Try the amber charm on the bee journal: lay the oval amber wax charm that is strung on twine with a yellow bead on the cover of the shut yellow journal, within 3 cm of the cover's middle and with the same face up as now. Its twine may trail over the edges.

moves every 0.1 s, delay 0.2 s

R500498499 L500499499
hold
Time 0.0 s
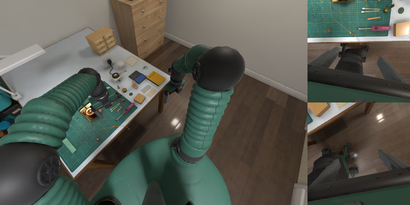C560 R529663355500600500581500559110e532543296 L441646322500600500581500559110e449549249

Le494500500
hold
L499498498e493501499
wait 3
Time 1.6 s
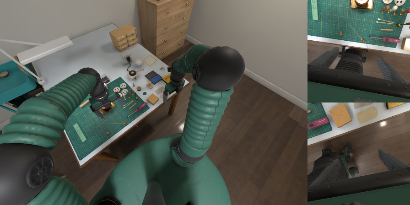C560 R529663355500600499581500559110e532543295 L441646321500600500581500559110e447549248

B515499567
B514499560
B512499550
B509499538
B505499525
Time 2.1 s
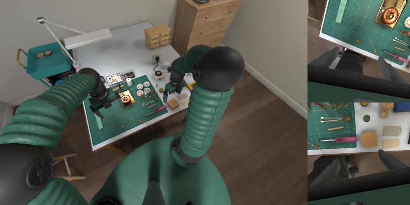C560 R530663354500600499581500559110e533543295 L441646321500600500581500559110e447549248

hold
hold
hold
hold
hold
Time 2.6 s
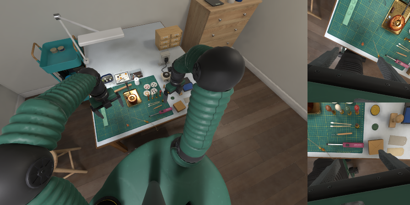C560 R529663355500600500581500559110e532543296 L441646322500600500581500559110e447549249

R487504492500495500460
R474510483500490500460
R464516477500487500460
R459519475501485500460
R458522475501483500463
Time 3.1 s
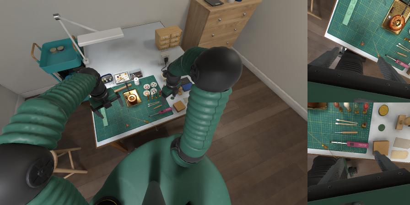C560 R520668349500600499573500568071e530543295 L441646321500600500581500559110e447549249

R459525475500483501500
R461528475500483501500
R462531477500484501500
R464533478500484500500
R467533480500484500500
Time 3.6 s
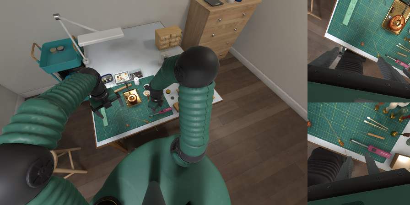C560 R499683337500600500549500587034e520548302 L441646322500600500581500559110e447549249

R472531483500487501500
R478526486501491501500
R488515491501495501500
hold
hold
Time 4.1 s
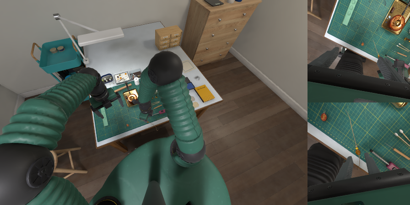C560 R486698329501600500530500596034e506557309 L441646321500600500581500559110e447549249

hold
hold
hold
R500498499
R500497499
hold
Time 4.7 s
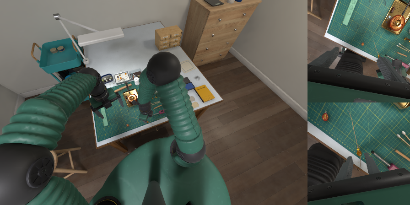C560 R486698329500600500530500596034e506556309 L441646322500600500581500559110e447549249

hold
hold
R501509499
R502519499500499500500
R502522499
R501520500
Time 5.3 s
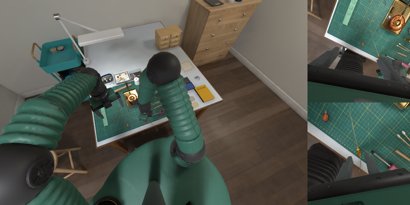C560 R486701329500600500529500596034e504559312 L441646322500600500581500559110e447549249

R500516499
R500512499
R500506499
hold
hold
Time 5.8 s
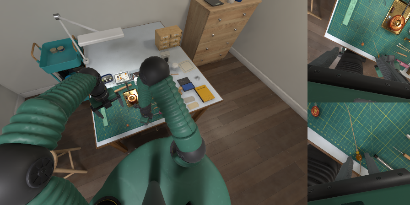C560 R487710329500600500529500596034e499566316 L441646322500600500581500559110e447549249

hold
R500498499500500500478
hold
hold
hold
hold
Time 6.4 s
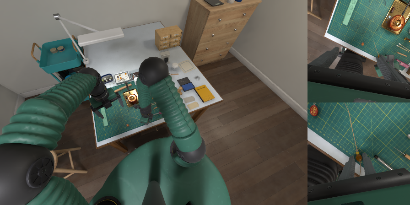C560 R487710329500600500529500596015e499566316 L441646322500600500581500559110e447549249

R500499499500500500496
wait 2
R500484499
R500468499
R500455498
R501448498
R501444499500501499500
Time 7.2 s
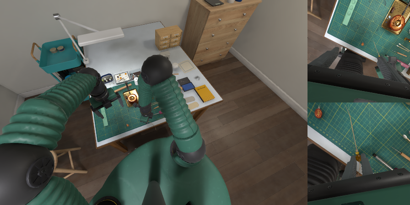C560 R487702329500600500529500596015e506557310 L441646321500600500581500559110e447549248

R502443500499502499500
R505443502499503500500
R510444505499504500500
R519448509499504500500
R528454513499504499500
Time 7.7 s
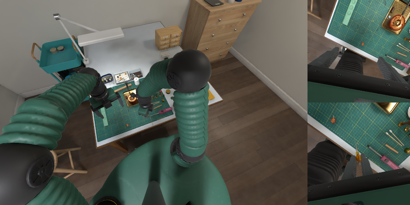C560 R488672330500600501532500595015e523543290 L441646322500600500581500559110e447549249

R536463519500504499500
R543473523500504499500
R548483525500504499500
R550490526500504499500
R550495527500504499500
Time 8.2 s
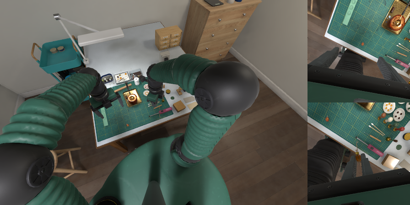C560 R506653340500600500539500592015e531540281 L441646322500600500581500559110e447549249

R550498527500504499500
R551499526500504499500
R551499526501504499500
R551498526501504499500
R550498526501504499500
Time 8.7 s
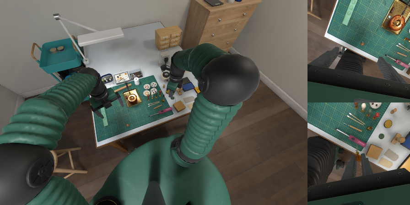C560 R532652354500600499545501589015e534541290 L441646322500600500581500559110e447549249

R550500526501504500500
R550501527501504500500
R550504526501504499500
R549508526501504499500
R548513525501503499500
